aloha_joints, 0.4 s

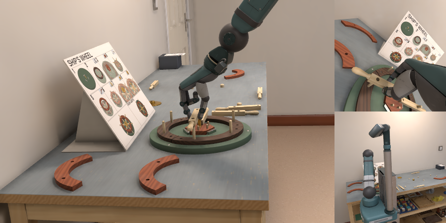R joints 104 26 114 2 0, -59 -540 90, 0 -1 -100, -24 -97 1, 6, tips 15 32 124, 15 61 125, 7 45 62. Torso joints 597. Base. Camera 1131 -351 417, -94 -21 -25, -20 98 -7
[1.815, 0.459, 1.996, 0.035, 0.002, 0.06, 0.015, 0.032, 0.124, 0.015, 0.061, 0.125, 0.007, 0.045, 0.062, 0.597, 0.000, 0.000, 0.000]

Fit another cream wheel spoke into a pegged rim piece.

[1.817, 0.485, 2.001, 0.006, 0.016, 0.00, 0.015, 0.040, 0.122, 0.016, 0.052, 0.123, 0.007, 0.045, 0.062, 0.597, 0.000, 0.000, 0.000]
